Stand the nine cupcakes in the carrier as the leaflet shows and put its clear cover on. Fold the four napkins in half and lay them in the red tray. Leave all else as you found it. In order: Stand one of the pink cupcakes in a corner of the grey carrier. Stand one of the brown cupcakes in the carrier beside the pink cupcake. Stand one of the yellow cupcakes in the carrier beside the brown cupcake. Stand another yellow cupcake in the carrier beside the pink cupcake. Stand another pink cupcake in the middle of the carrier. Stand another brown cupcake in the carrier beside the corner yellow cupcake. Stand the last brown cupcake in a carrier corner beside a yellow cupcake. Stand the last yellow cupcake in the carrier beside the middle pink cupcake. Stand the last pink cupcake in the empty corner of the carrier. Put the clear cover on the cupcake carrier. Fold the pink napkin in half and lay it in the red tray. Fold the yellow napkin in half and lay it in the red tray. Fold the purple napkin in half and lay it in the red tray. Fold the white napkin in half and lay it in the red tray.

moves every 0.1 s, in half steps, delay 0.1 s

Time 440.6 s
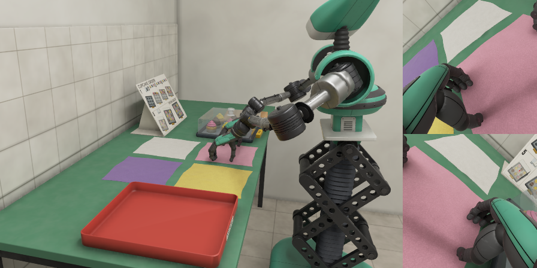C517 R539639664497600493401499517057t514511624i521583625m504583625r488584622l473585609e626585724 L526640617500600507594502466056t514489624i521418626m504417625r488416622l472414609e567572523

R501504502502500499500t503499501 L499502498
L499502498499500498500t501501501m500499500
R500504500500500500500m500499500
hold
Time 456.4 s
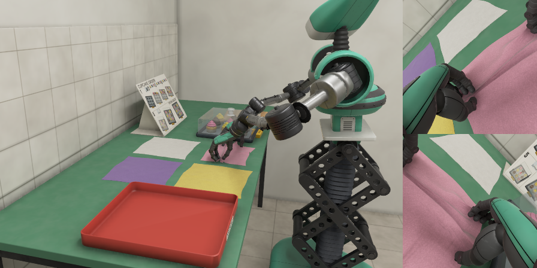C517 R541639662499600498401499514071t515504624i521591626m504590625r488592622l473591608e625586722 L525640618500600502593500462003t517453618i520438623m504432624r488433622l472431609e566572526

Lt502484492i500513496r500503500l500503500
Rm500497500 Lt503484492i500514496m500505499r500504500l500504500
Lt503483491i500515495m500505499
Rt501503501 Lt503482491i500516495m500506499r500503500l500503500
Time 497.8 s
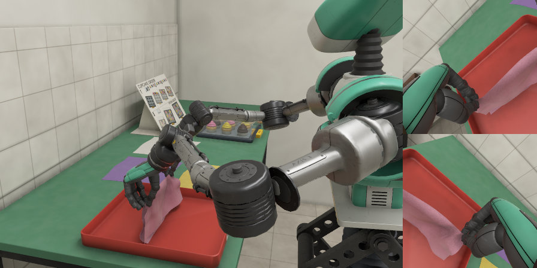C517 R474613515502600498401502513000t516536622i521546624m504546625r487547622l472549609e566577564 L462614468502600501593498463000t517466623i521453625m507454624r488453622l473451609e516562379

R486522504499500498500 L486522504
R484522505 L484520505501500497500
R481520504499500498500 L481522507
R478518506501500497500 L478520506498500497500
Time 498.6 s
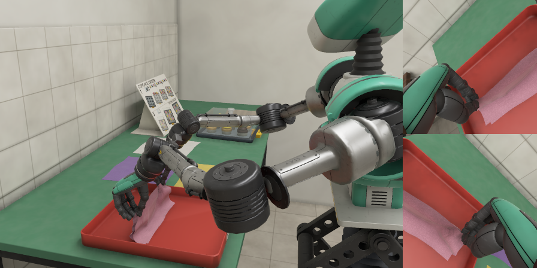C517 R467622517506600497401506512000t516536622i521546624m504546625r487547622l472549609e563578559 L455623470506600500593494463000t517466623i521453625m507454624r488453622l473451609e514564385

R477518504499502498500 L476518507501500497500
R478518506499502498500 L475520505498500497500
R476518507499500498500 L478520506
R476518507501500497500 L478520506498500497500
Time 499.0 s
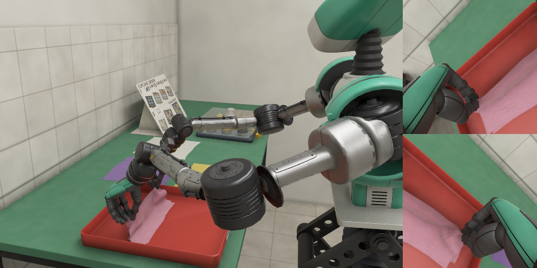C517 R462627518508600496401508513000t516536622i521546624m504546625r487547622l472549609e559579555 L449627471509600499593491463000t517466623i521453625m507454624r488453622l473451609e513566391

R476520507500500496500 L478518506
R477520504 L475516505501500497500
R475518505499500498500 L475518505501500497500
R476518507499500498500 L476518507500500496500
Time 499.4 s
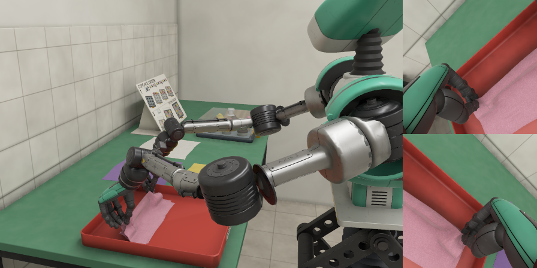C517 R457631519510599495401511513000t516536622i521546624m504546625r487547622l472549609e555578550 L445631473511599499592489463000t517466623i521453625m507454624r488453622l473451609e512567396

R476518507498500497500 L476518507
R478518506 L478518506499498498500
R481514504501500497500 L481516507499500498500
R489508502 L489510504
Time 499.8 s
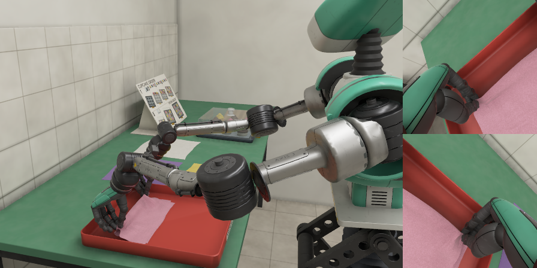C517 R452634521513599494402513512000t516536622i521546624m504546625r487547622l472549609e551577545 L440635474513599498592487464000t517466623i521453625m507454624r488453622l473451609e512568403

R496502500 L496502500500500500500
R500500500
hold
hold
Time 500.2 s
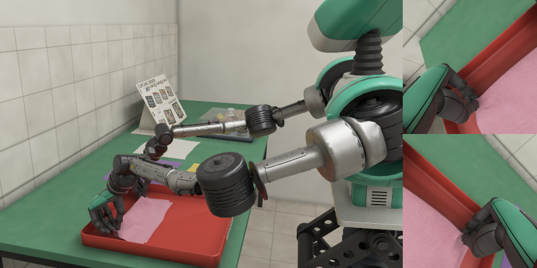C517 R451635521513599495402514513000t516536622i521546624m504546625r487547622l472549609e551577544 L439636474514599498592486464000t517466623i521453625m507454624r488453622l473451609e511568404

R497500502t503526488i498484492m501493496r500502500l500502500 L497500502t502470486i497517491m498507496r500498500l499498500
R495500503t501512496i500499498m500505499r499510501l499508501 L495500503t500485495i499498500m497495500r499489501l499493501
R494498501t500494501i500516501m500515500r499516500l499519501 L493500504t499504500i500484501m497480502r499480500l498480501
R494498501t499487503i500521502m499519501r500517500l500520500 L493500500t498511501i500480501m498481501r500483500l500480500
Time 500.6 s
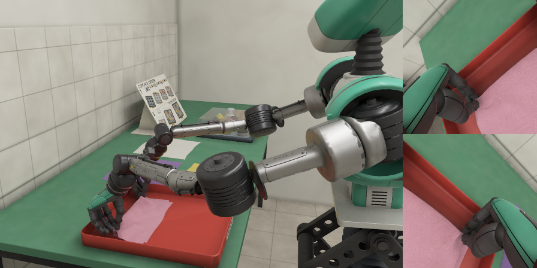C517 R451635521513599495402514513000t516536622i521547624m505547625r487550622l472551609e550576544 L439636474514599498592487464000t517465623i521452625m507453624r488451622l472449610e511568404

Rt499483503i499519500m499516500l501514499 L496498500t498516502i500480500m498480500r501491499l501484499
Rt499489502i500513500m500512501r501509500l501507499 Lt499511502i500488500m499490500r501493500l501494499
Rt500497500i500505500m500506500 Lt500504501i500496500m499495500r500495500l501497499
R500500500m500505501
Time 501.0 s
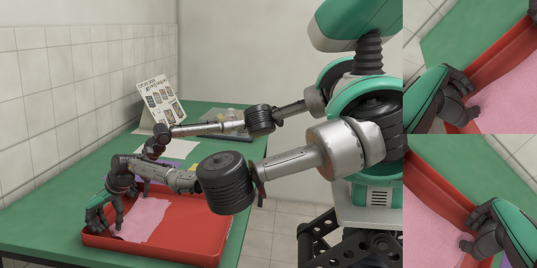C517 R450635521513599495402514513031t515523625i521570625m504567625r487568622l472571609e550576543 L438635475514599498592487464032t515477624i521430626m504430625r488433622l472429609e511568405

Rl500501500 Lt500499500
Rm500503500
hold
R500496500 L500494500
R500486500 L500486500
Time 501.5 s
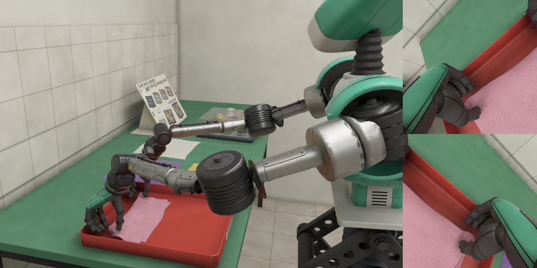C517 R450635521513599495402513513032t515523624i521570626m504570625r488570622l472572609e550576543 L438635475514599498592487464032t515477624i521430626m504430625r487430622l473428609e511568405

R498474501 L498476501
R498468501m500499500e496484509 L497470499
R497468499e496482509 L497468499
R497468499 L497468499
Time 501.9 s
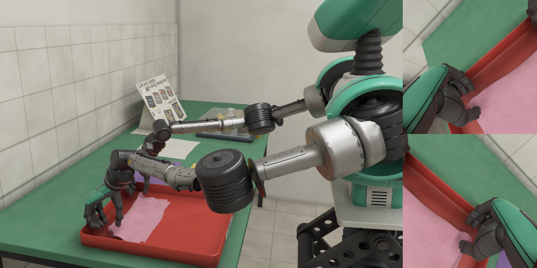C517 R449630521513599495402513513032t515523624i521570626m504571625r488570622l472572609e549573544 L437631475514599498592487464032t515476624i521430626m504430625r487430622l473428609e511566404

R498470501 L498470501
R498470501 L498470501e495482496
R500480500 L500478500
R500490500
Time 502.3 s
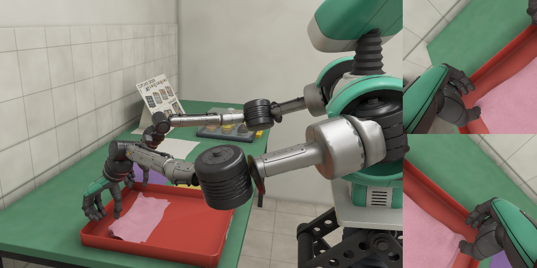C517 R449625522513599495402514513032t515523624i521570626m504570625r488570622l472572609e549571545 L437625475514599498592487464032t515476624i521430626m504430625r487430622l473428609e510563404

hold
hold
B500498500
R500498500 B502491501
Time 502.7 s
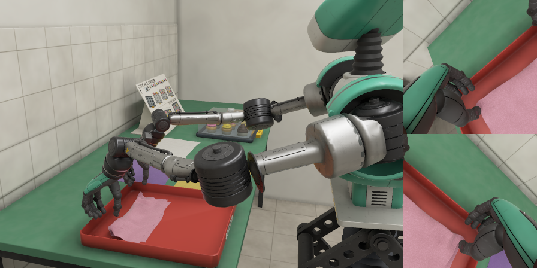C517 R449624522513599495402514513032t515523624i521570626m504570625r488570622l472572609e549571545 L437624475514599498592487464032t515476624i521430626m504430625r487430622l473428609e510563404

B504480501
B506468502
B508457502
B510448502
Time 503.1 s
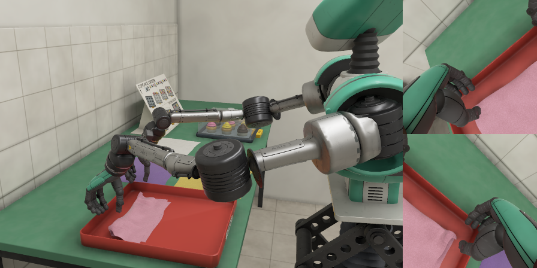C517 R449624532513599495402514512032t515523624i521570626m504570625r488570622l472572609e549571556 L437624485514599499592487464032t515476624i521430626m504430625r487430622l473428609e511563415

B512441503
B513436503
B514432504
B513429503
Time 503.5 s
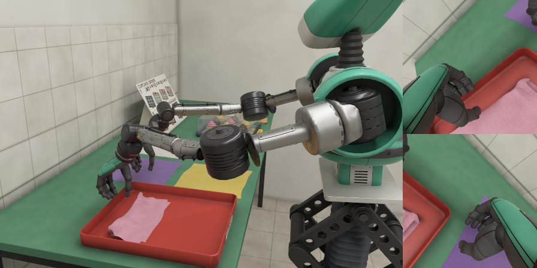C517 R450624553513599495402514512032t515523624i521570626m504570625r488570622l472572609e550571575 L439624506514599498593487465032t515476624i521430626m504430625r487430622l473428609e512563433

B513429504
B513430503
B513434503
B512439503
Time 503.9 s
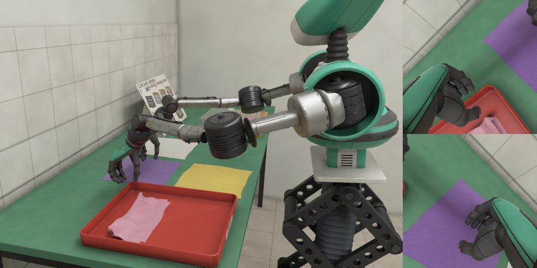C517 R452624581513599495401514511032t515523624i521570626m504570625r488570622l472572609e551571603 L441624534514599498593487466032t515476624i521430626m504430625r487430622l473428609e515563460

L499500498 B511446503
B509454503
B507464502
B505475501
